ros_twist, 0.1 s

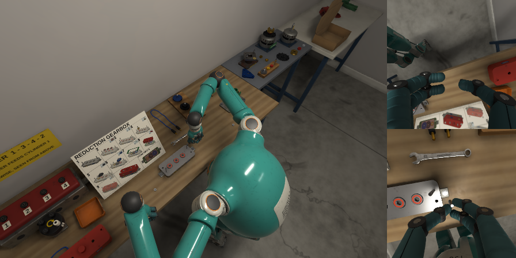R 335 -117 104, 1 -12 -99, -39 -91 11, 0, tips 0 -8 145, 12 9 147, -12 3 145. L 297 397 199, -1 0 -100, 62 78 -1, 22, tips 0 20 129, 12 -19 130, -12 -19 130. Base. Camera 10 514 1195, 28 -52 -81, -87 -50 2

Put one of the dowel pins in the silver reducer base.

right_twist: {linear: {x: 0.017, y: 0.088, z: -0.087}, angular: {x: 0.01, y: 0.01, z: 0.34}}
right_gripper: {position: 0.000}
right_thumb: {thumb_x: 0.000, thumb_y: 0.000, thumb_z: 0.000}
right_index: {index_x: 0.000, index_y: 0.000, index_z: 0.000}
right_middle: {middle_x: 0.000, middle_y: 0.000, middle_z: 0.000}
left_twist: {linear: {x: 0.000, y: 0.000, z: 0.000}, angular: {x: 0.00, y: 0.00, z: 0.00}}
left_gripper: {position: 0.022}
left_thumb: {thumb_x: 0.000, thumb_y: 0.000, thumb_z: 0.000}
left_index: {index_x: 0.000, index_y: 0.000, index_z: 0.000}
left_middle: {middle_x: 0.000, middle_y: 0.000, middle_z: 0.000}
cmd_vel: {linear: {x: 0.000, y: 0.000}, angular: {z: 0.00}}
